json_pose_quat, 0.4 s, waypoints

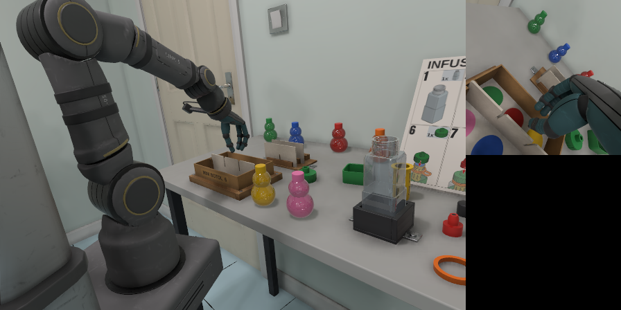R 422 -47 92, -2 1 -100, 92 -38 -2, 13, tips 13 26 104, 18 52 105, 4 52 105. Base. Camera -290 -384 314, 86 42 -29, 40 -91 -13
{"arm": {"position": [0.422, -0.047, 0.092], "rotation": [0.010, -0.832, -0.555, 0.004], "gripper": 0.013, "thumb": [0.013, 0.026, 0.104], "index": [0.018, 0.052, 0.105], "middle": [0.004, 0.052, 0.105]}, "base": [0.000, 0.000, 0.000]}

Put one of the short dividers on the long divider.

{"arm": {"position": [0.561, -0.153, 0.097], "rotation": [0.002, -0.846, -0.533, -0.001], "gripper": 0.014, "index": [0.018, 0.053, 0.105], "middle": [0.004, 0.053, 0.105]}}
